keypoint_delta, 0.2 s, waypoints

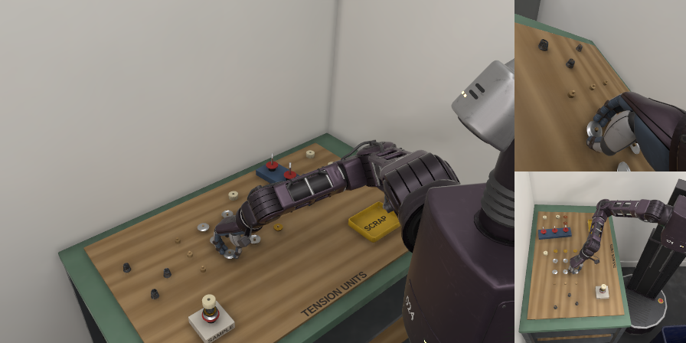R -84 812 808, 0 100 0, -85 0 53, 23, tips 13 21 104, 20 57 105, 5 57 105, -9 33 54, -18 33 49. Base. Camera 837, -1 58 81, 100 2 0

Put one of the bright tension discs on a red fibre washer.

R500500500487501508513501492t501513497i499494499m500495498r500500498l501501498 B500500500
